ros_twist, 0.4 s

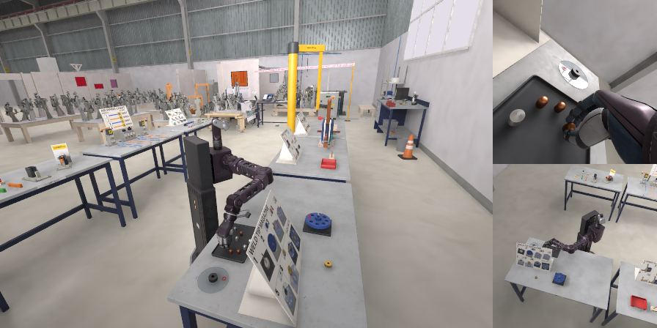R -242 -609 25, 0 0 -100, -91 -41 0, 10, tips 13 26 105, 20 48 106, 5 50 105, -8 34 55, -18 33 50. Base. Camera -630 -1393 743, 51 78 -35, 83 -56 -4

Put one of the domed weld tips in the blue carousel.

twist: {linear: {x: 0.001, y: 0.001, z: 0.047}, angular: {x: 0.00, y: 0.00, z: 0.00}}
gripper: {position: 0.000}
thumb: {thumb_x: 0.002, thumb_y: 0.015, thumb_z: -0.006}
index: {index_x: -0.002, index_y: -0.009, index_z: -0.002}
middle: {middle_x: -0.002, middle_y: -0.010, middle_z: -0.003}
ring: {ring_x: 0.000, ring_y: 0.000, ring_z: -0.008}
little: {little_x: 0.002, little_y: 0.003, little_z: -0.007}
cmd_vel: {linear: {x: 0.000, y: 0.000}, angular: {z: 0.000}}
